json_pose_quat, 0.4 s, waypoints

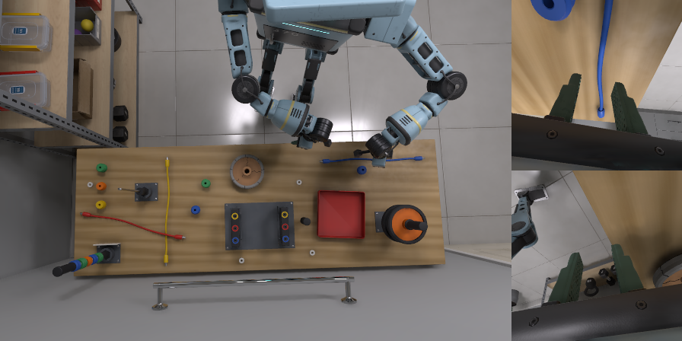R 404 84 77, 2 -34 -94, 100 3 1, 36. L 406 461 70, -1 43 -91, -100 -3 -1, 38. Base. Camera 716 -31 1441, -10 -1 -99, -22 97 1
{"right": {"position": [0.404, 0.084, 0.077], "rotation": [0.125, 0.685, 0.708, -0.116], "gripper": 0.036}, "left": {"position": [0.406, 0.461, 0.070], "rotation": [0.154, -0.700, 0.680, 0.154], "gripper": 0.038}, "base": [0.000, 0.000, 0.000]}

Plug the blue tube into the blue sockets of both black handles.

{"base": [0.015, 0.011, 0.042]}
